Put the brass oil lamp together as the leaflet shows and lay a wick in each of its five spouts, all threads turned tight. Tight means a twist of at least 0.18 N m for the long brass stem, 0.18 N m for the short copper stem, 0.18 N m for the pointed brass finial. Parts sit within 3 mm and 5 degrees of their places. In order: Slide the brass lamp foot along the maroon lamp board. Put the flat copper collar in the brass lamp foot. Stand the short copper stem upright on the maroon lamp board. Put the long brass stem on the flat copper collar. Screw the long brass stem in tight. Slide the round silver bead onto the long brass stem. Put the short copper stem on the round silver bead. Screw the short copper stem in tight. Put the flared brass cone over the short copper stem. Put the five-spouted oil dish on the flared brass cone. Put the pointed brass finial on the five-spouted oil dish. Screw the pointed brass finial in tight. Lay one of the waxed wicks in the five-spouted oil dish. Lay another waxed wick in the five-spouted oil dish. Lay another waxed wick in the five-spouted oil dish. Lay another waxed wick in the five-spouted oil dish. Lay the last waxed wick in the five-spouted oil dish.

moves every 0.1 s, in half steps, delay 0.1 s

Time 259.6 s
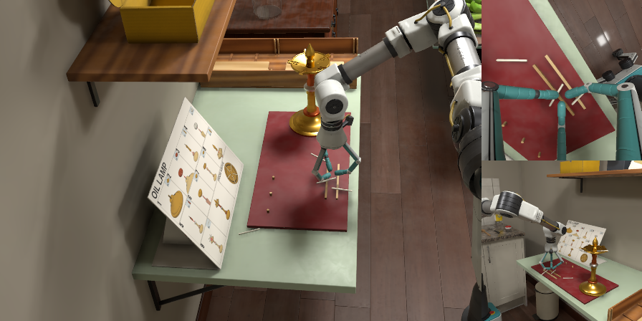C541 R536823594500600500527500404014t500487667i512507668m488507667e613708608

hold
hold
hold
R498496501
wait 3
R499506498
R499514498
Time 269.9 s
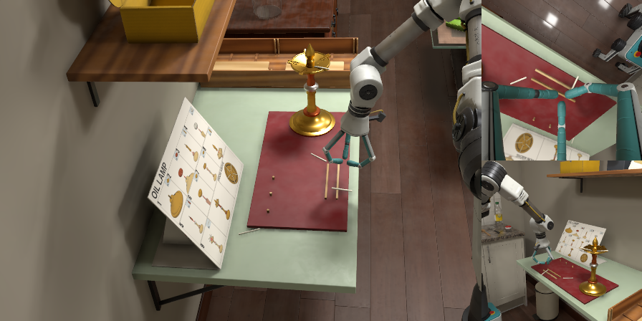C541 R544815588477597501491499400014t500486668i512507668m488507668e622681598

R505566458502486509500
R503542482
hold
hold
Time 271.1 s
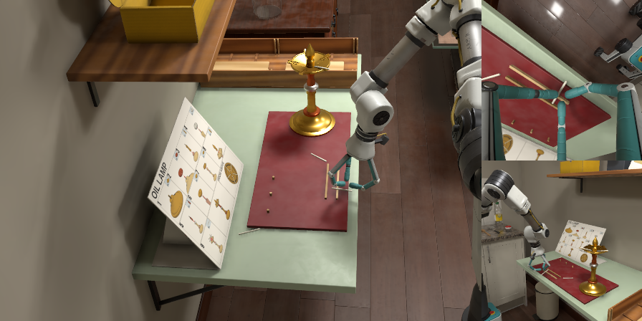C541 R544824583474596500497500400014t500486668i512507668m488507668e619688602

hold
hold
R500504497
R500514497501500502500
R500526497
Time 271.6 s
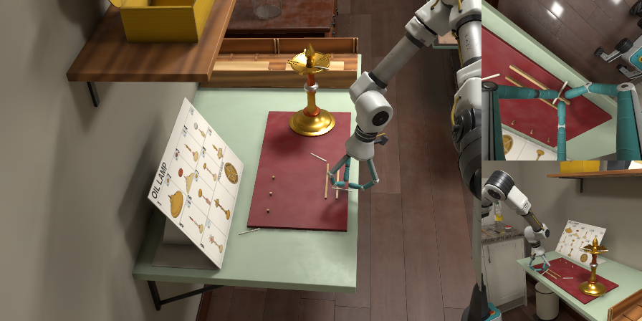C541 R543825584473596501497500400014t500486668i512507668m488507668e619689602

R502536496
R502532496
R502526496
R502512499
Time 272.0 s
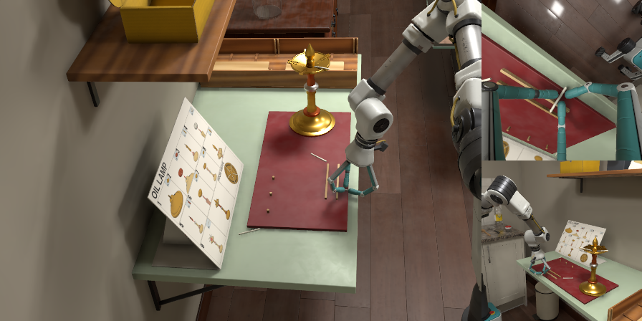C541 R543831583473596501497500400014t500486668i512507668m488507668e618694604

hold
hold
Rt500503500i498498500m503499500
Rt500505500i496497500m505497500
hold
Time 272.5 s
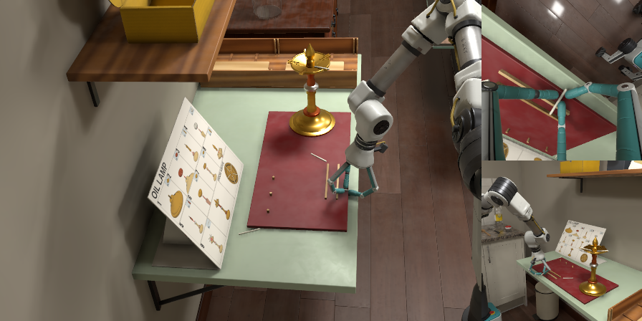C541 R543832584473596501497500400012t500488667i511507667m490506668e618694604

Rt500504501i496498501m504497500
Rt500500501i496498501m505497500
Rt500499500
Ri495497500
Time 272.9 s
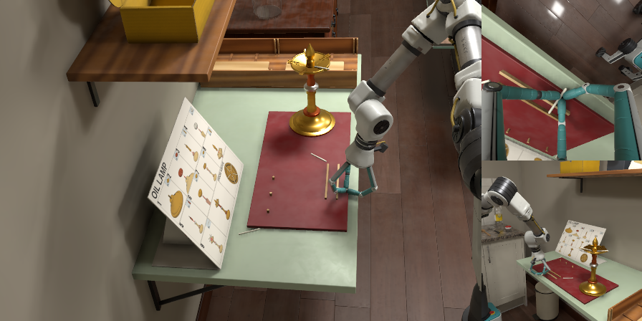C541 R544832584473596501497500400003t500490668i507504668m495503668e618694604

Rt500502499i499499499m502499498
Rt500505498i496498498m504497497
R500502497t500506498i496498497m505497496
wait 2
R502492496
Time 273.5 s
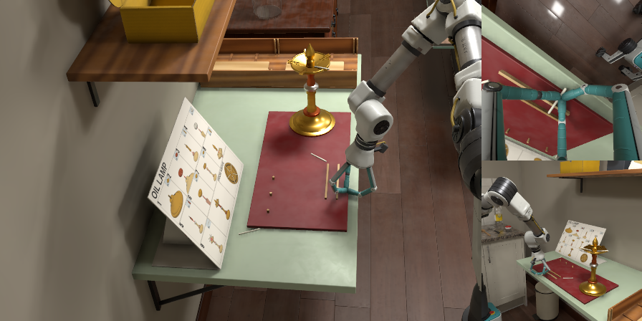C541 R544832584473596501497500400001t500491667i505504667m496503667e618694604

R502482496
R502460499
R504440505502500499500t500502499i498498499m503497498
R509418534502496493500
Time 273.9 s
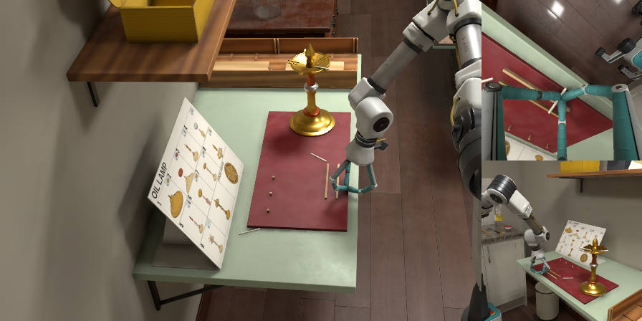C541 R544827584473596501497500400001t500492667i505504667m496503668e619689602

R516406562504490489500
R522396592503486485500
R526392607505482483500
R529390613503482482500
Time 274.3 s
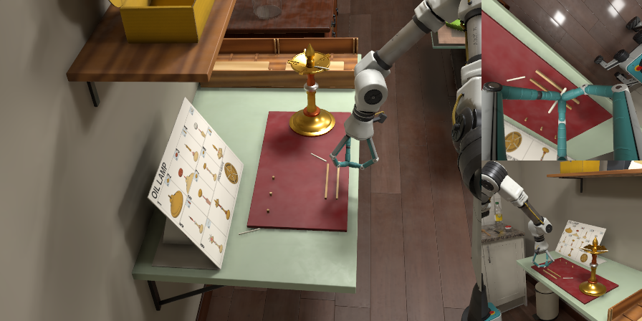C541 R548810598481598502504503400001t500491667i506504667m496503668e627677596

R527392614505480481500i497498498
R527392614505482481500e531496491
R525390615505482481500
R525390615505482481500
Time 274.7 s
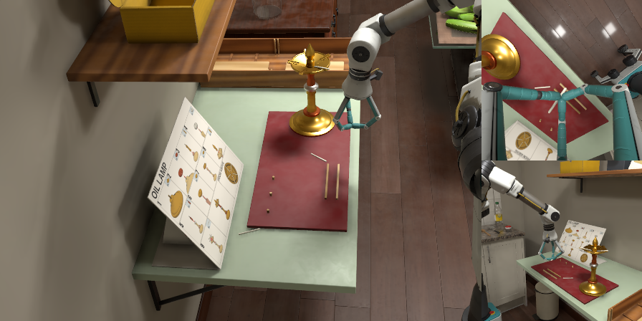C541 R553791619492600503516504401001t500491667i505504667m496503668e634674592

R524392617507482479500
R519396620507482479500m504497497
R512400624507480479500t500503498i496497497
R500408628505480478500m505497497
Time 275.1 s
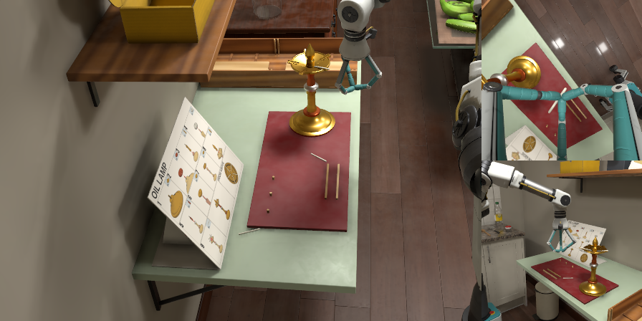C541 R557773640504600506527505404001t500492667i505504667m496503668e630673593

R484420628507480477500
R469446612507484479500e392544538
R457470591505486483500t500503499
R455486575503490488500
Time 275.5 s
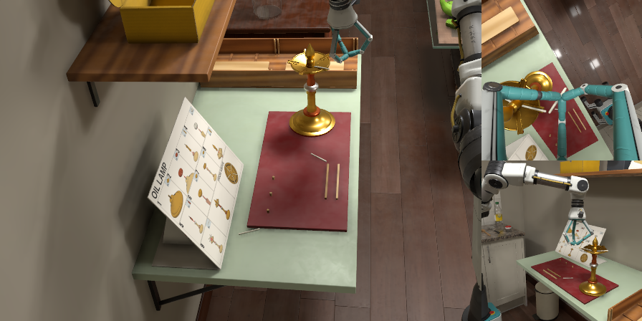C541 R553763661515598509538502407000t500492666i506503667m496503668e613679598

R453500566504490489500
R450518556503492490500
R451536541502492493500
R463540521502496496500
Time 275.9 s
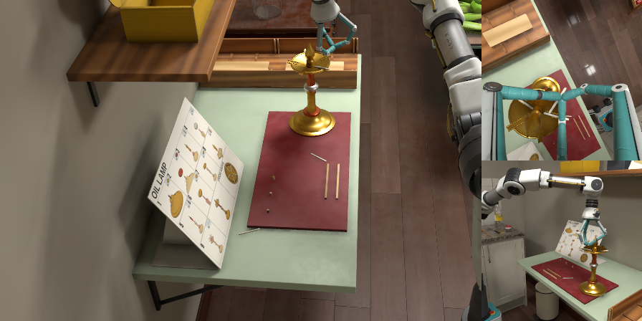C541 R545765672521597509543499410000t500492666i506503667m496503668e594686600

R481534505i497498498m504497497
Rt500502500m503498498
hold
R502498493t500502499
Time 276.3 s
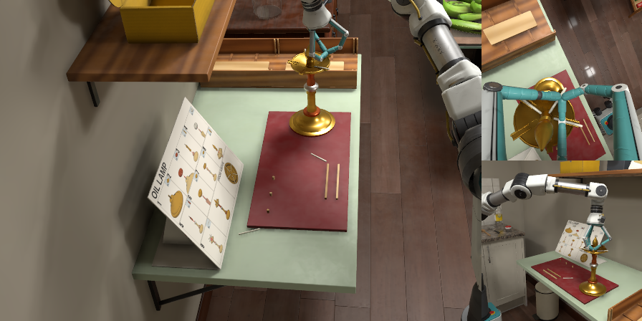C541 R542770674522597510543500410001t500492667i506503667m496503668e590689601

hold
R503498495
hold
hold
hold
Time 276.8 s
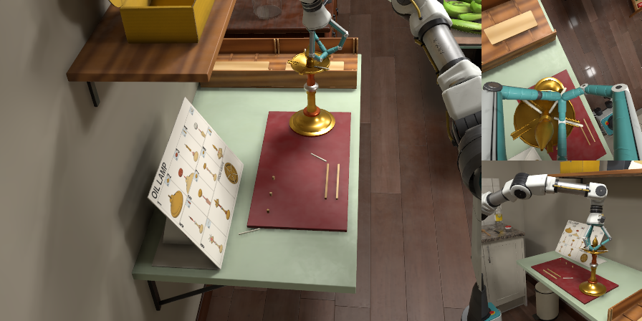C541 R542770674522597511543500410001t500492667i506503667m496503668e590689601

hold
R505496493
R507496492
hold
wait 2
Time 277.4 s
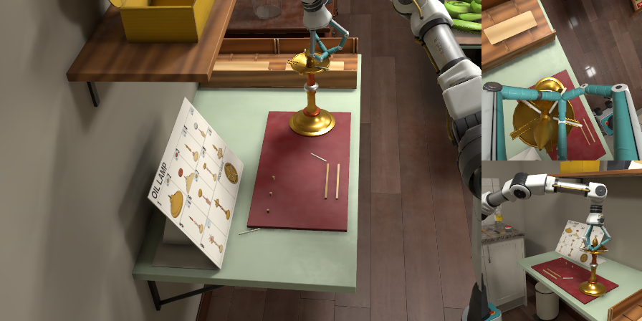C541 R542770673522597511543500410001t500492667i506503667m496503668e591688601

R501502494500498500500
R498506491
R498510491500498500500
R498512491500498500500
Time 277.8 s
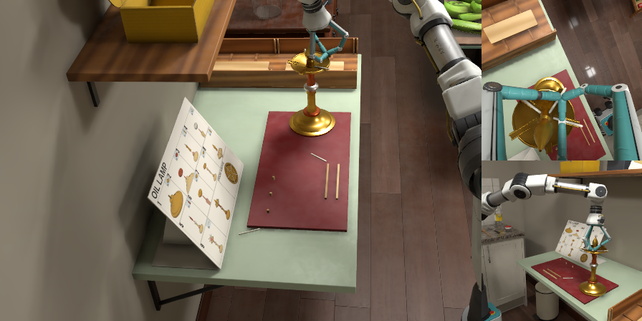C541 R542771673522597511544500410001t500492667i506503667m496503668e590689601

hold
hold
R503498495
hold
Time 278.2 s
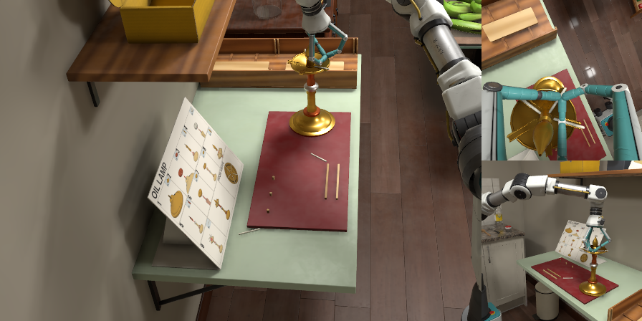C541 R541772673522597511545500411001t500492667i506503667m496503668e590689601

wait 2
Rt500501500i499499499m501499498
Rt500498500i503501499m496501499
Rt500495501i505503500m493503500
Ri505503501m493503500
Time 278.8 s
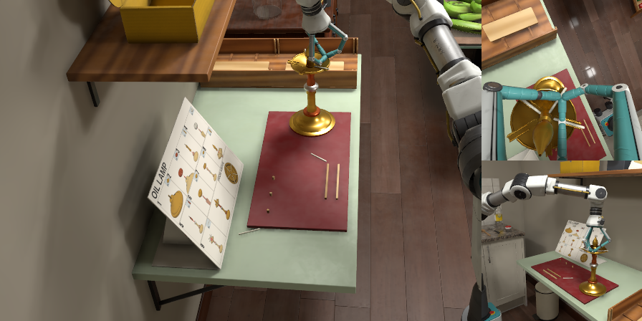C541 R541772673522597511545500411004t500491667i507504667m494504667e590689601

Rt500496501i504502501
Rt500497501
hold
Rt500500501
Rt500501500
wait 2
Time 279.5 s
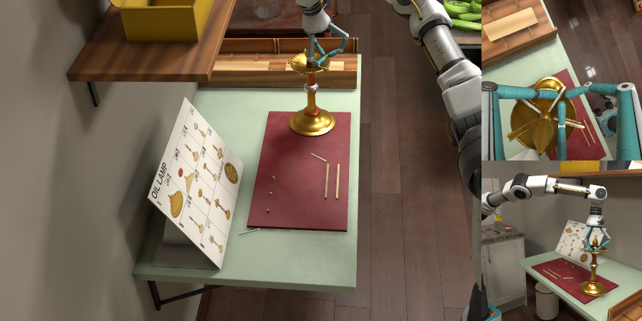C541 R541772673522597511545500411014t500487668i512507668m488507667e590689601

R508486497
R512472496
R525452490501504502500
R539442479501510504500
R544452449502522509500e565456492
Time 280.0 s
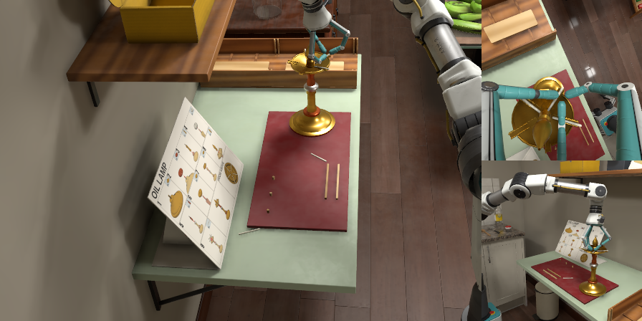C541 R544768673522597511544500410014t500487668i512507668m488507667e594686600

R543472419502530512500e577442482
R537492396501540514500e584442477
R530516377501552517500
R519544370499562521500
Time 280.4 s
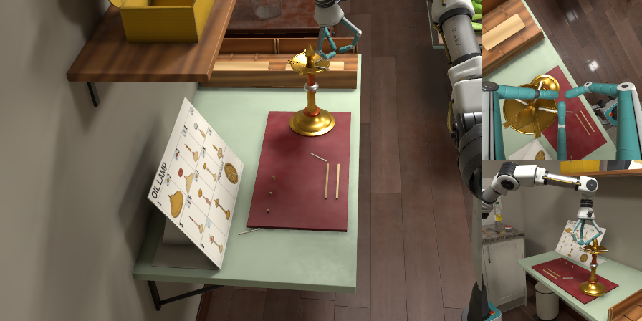C541 R550764659516598509526505404014t500487668i512507668m488507667e610674596

R498576376496568521500
R478600392493568521500
R460618412493566521500
R453628425493564521500
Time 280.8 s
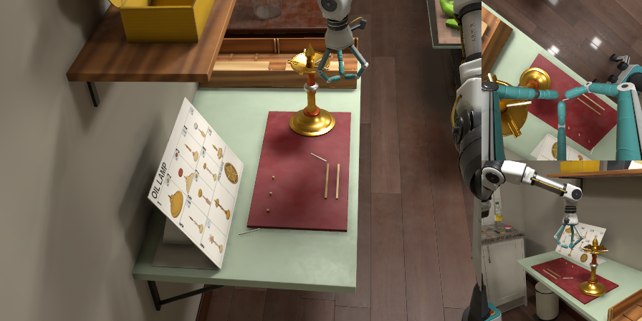C541 R548777638506600504486505401014t500487668i512507668m488507667e617673595

R450632435492562519500
R447632440492560519500
R447630443492558519500
R449624446494554518500
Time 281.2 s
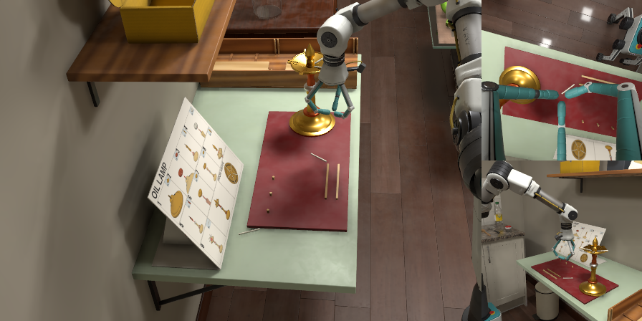C541 R538801627496600499451497413014t500487668i512507668m488507667e612681600

R461612457495544517500
R475594469497530512500
R486568483498516507500
R495544491500508503500
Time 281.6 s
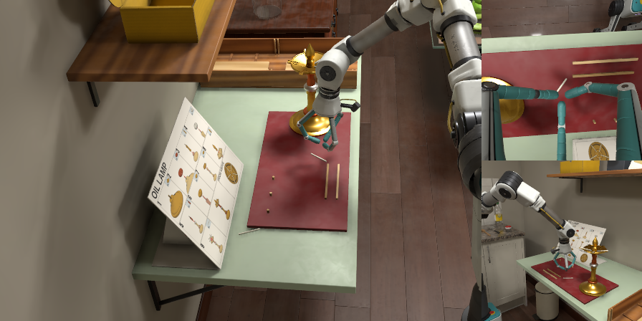C541 R531820621487599499431490428014t500487668i512507668m488507667e606691603

R499522496
hold
hold
hold
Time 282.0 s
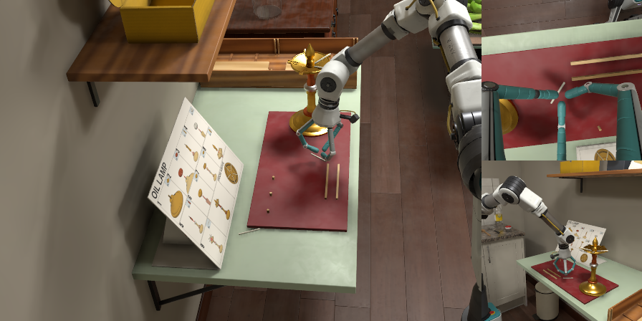C541 R530825620487599499430490429014t500487668i512507668m488507667e605693604

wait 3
R500496500
R498496501
hold
hold
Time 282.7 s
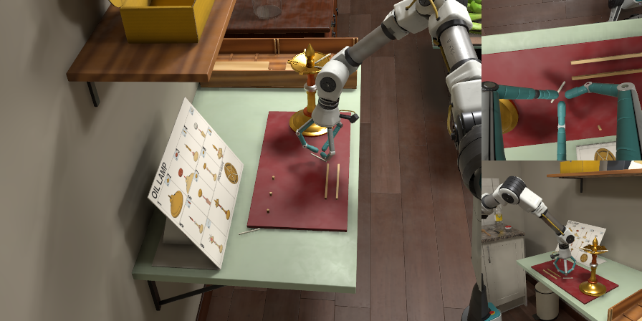C541 R529825621487599499430490429014t500487668i512507668m488507667e605693604

hold
R502502496501500494500
R502512496501500489500
R500526497503500482500
R500536497503500478500
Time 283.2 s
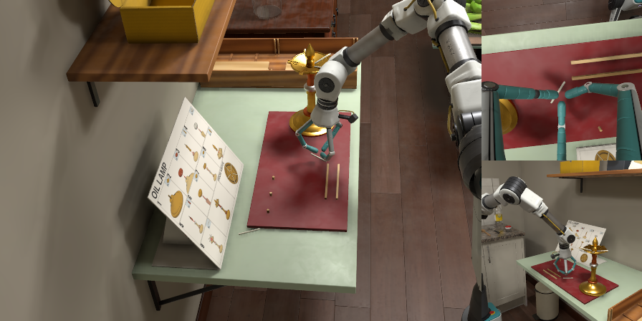C541 R530826620491600499430493429014t500487668i512507668m488507667e602695605

R502534496502500483500
R503526498e483538508
R504514499e498528507
Re502520506
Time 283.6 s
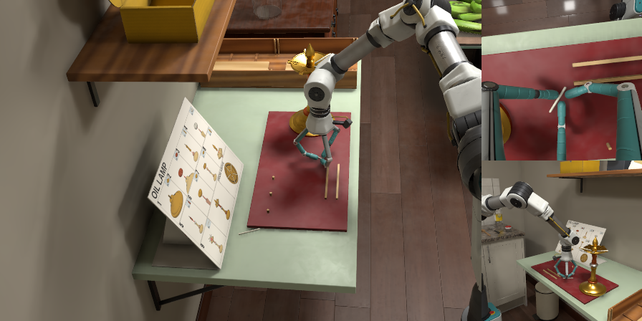C541 R530832620500600500429500429014t500487667i512507668m488507667e597699605

Rt500499501
hold
R502500496500500500500
hold
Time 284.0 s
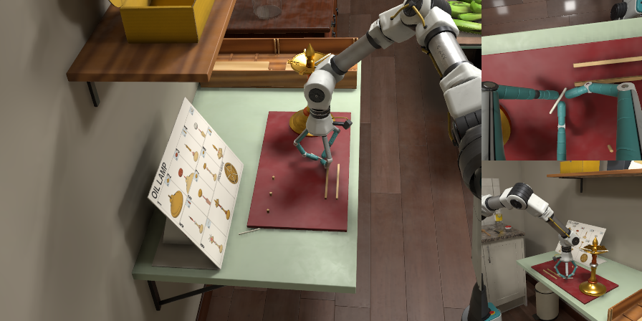C541 R530832621500600500429500429014t500487667i512507667m488507667e596700606

Rt500501501i498499500m502499500
Rt500504501i496498500m504498500
Ri496498500
Rt500504501i496498500m504498500
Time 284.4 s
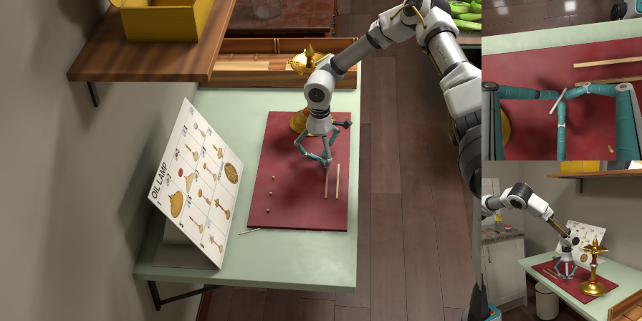C541 R531832621500600500429500429007t500490667i509505667m491505667e596700605

Rt500504500i496498500m504498500
Rt500504500i496498500m504498500
Rt500499500i496497500m504497500
Rt500501500i498499499m502499499
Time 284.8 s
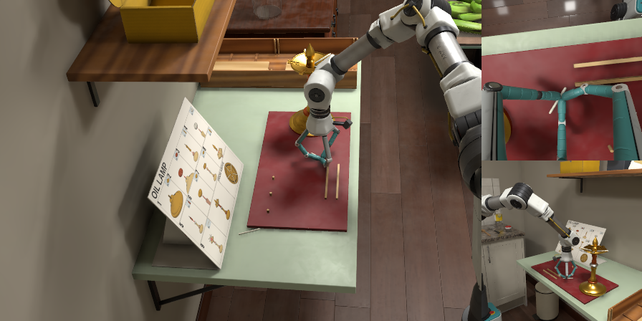C541 R530832621500600500429500429002t500491667i506503668m495503668e596700606

Rt500503498i496498497m504497497
hold
Rt500504498i495498497
hold
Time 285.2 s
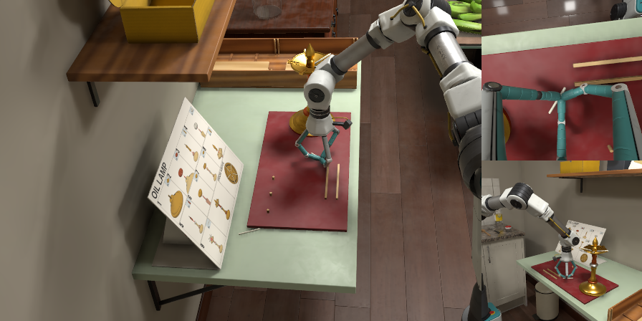C541 R530832620500600500429500429001t500492666i506503667m495503667e596700606

hold
R503492498
R502482496
R500462497
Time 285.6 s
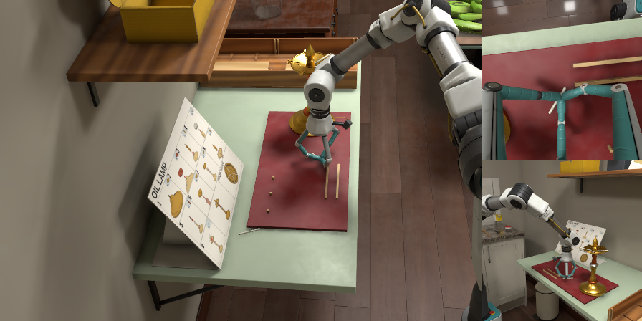C541 R530832621500600500429500429001t500492666i506503667m495503667e597699605

R499440498500504500500
R490412503497516500500
R476390509494532499500
R461370516490548500500
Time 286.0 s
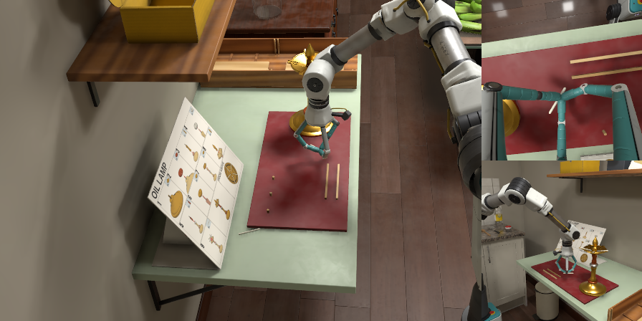C541 R528819621500600499424499435001t500492666i506503667m495503667e598691603

R454358519487558500500
R451352521487562500500
R451350521487564500500
R452350526487566500500
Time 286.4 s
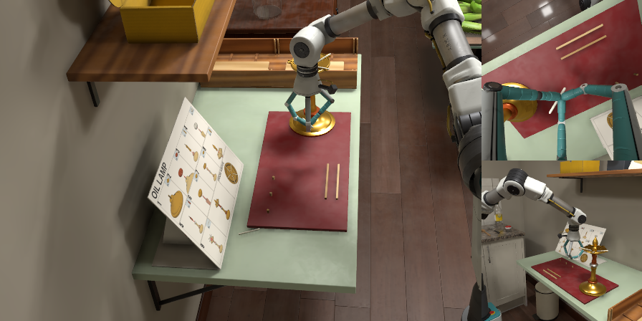C541 R520794625498600492406496467001t500492666i506503667m495503667e597682599

R455350533486568501500e476476483
R465356549484574500500e472488487
R478368566483578498500
R505404590482576497500
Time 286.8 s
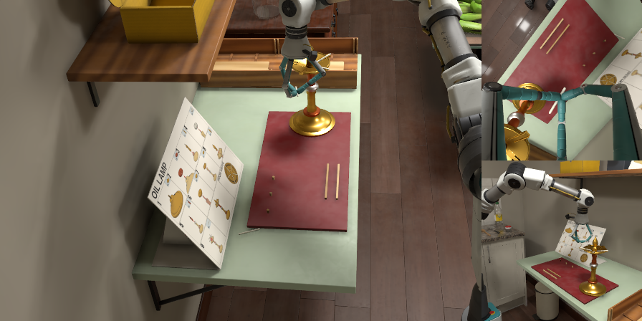C541 R513769633493599485401495511001t500492666i506503667m495503667e593677596

R530444609483568495500
R544494603488552497500
R542526584492536496500
R530540550
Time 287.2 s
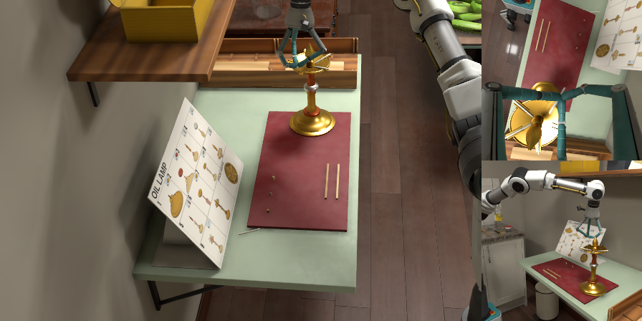C541 R517765650489597479410499544001t500492666i506503667m495503668e589685599

R517534525499508498500
R511520507
hold
R506500495503500500500
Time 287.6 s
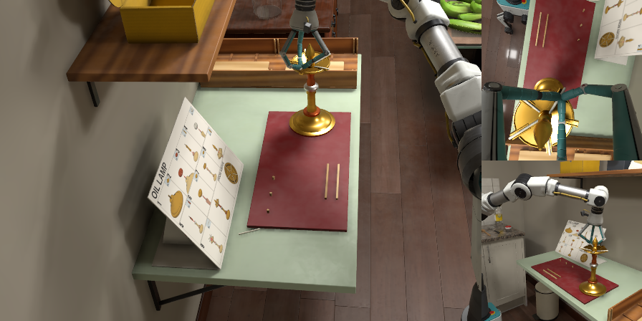C541 R519770654489597478412500547001t500492666i506503667m495503668e588689601

hold
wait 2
R503498495
hold
R504498492
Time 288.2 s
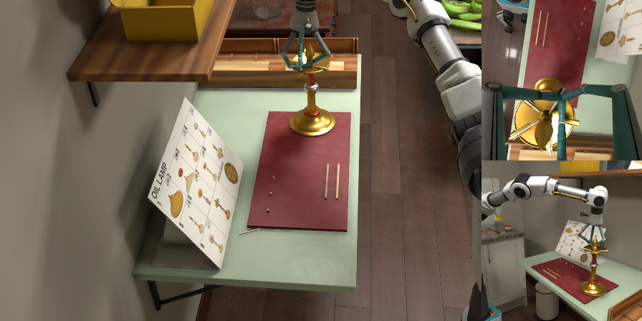C541 R519770654489597479412500547001t500492666i506503667m495503668e588689600

hold
R504498492
hold
hold
hold
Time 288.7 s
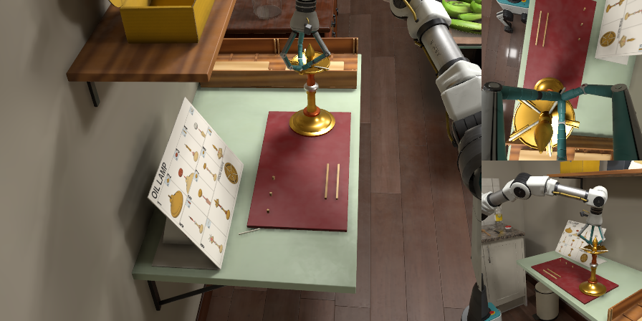C541 R519770654489597479412500547001t500492666i506503667m495503668e589688600

R506500498498502501500
R507504499
R507510502500504500500
R506510501500504500500
R504506499
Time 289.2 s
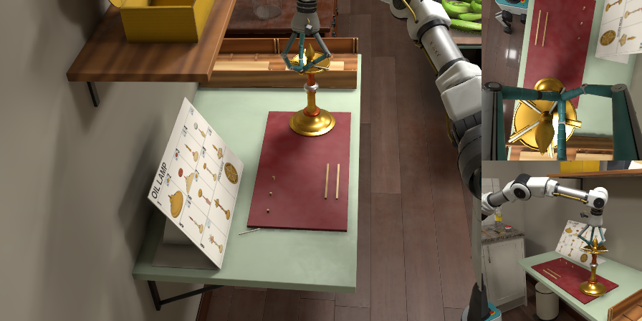C541 R520772655488597479413500549001t500492666i506503667m495503668e589690601

hold
R503498495500500500500
hold
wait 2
Rt500501500i498499498m502499498
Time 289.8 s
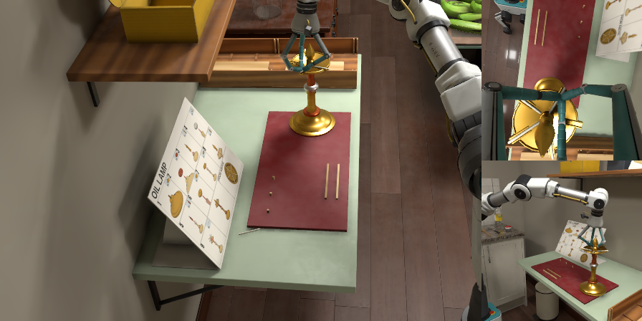C541 R520772655488597479413500549001t500492666i506503667m495503667e588690601

Rt500497501i503502499m497502499
Rt500495502i506503500m494503500
Rt500495501i506503500m493503500
Rt500495502
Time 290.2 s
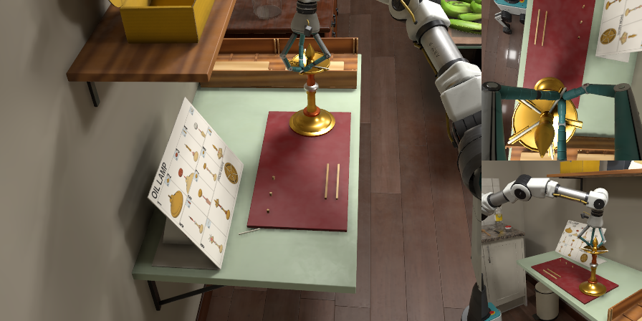C541 R520772655488597479413500549011t500489667i510506667m490506667e588690601

Rm499501500
Rt500499500
Rt500499500
hold
Rt500499501
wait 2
R504488492
R503476488
R498458471503496500500
